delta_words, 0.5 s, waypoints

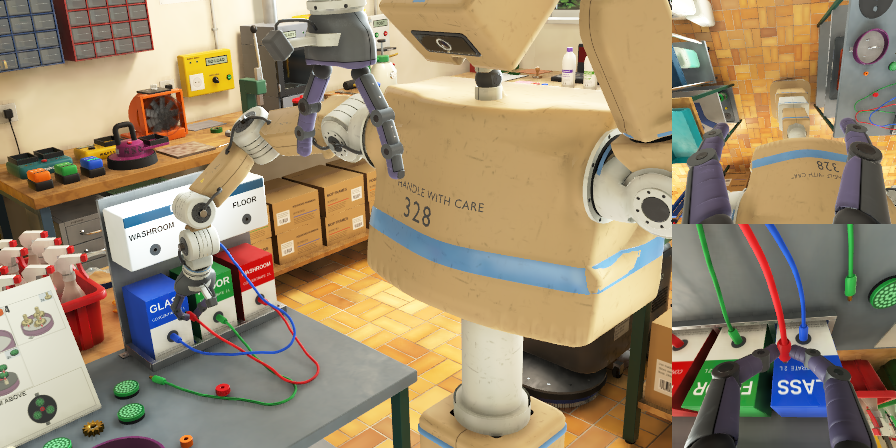R -378 733 1446, -26 89 38, -83 -1 -55, 8, tips 0 -12 144, 0 13 146. L -2 197 742, 0 100 0, -65 0 76, 126, tips 0 75 146, 0 -74 147. Base. Camera 1660, -2 35 94, 100 7 0

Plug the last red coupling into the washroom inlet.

R left 20 up 124 near 13 tipnear 2 cw 2 tipright 1 close 8t500533478i500453461 L right 1 tipaway 0 B500500500
